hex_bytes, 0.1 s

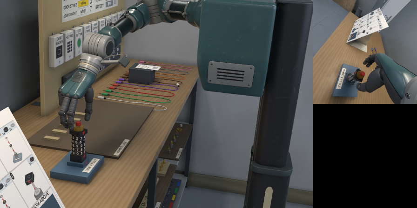R -189 448 1134, -1 100 -1, -48 -2 -88, 63, tips 15 9 125, 23 88 125, 6 86 125, -10 40 66, -21 39 60. Base. Camera 605, 2 32 95, 100 -6 0

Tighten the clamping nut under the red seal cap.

7FE7FE83180080080073F8008117FE800800800800800800800800800800800800800800800
